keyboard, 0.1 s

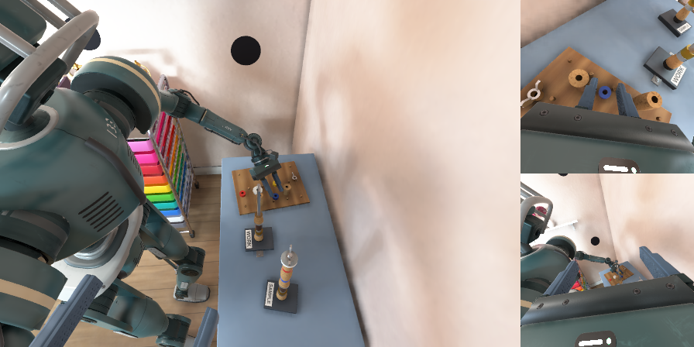R -103 268 63, 24 7 97, 97 0 -24, 110. L 62 857 613, 43 66 -62, -82 0 -57, 34. Camera 1626, 0 77 63, 100 0 0

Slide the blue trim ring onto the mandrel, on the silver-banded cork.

L> f5
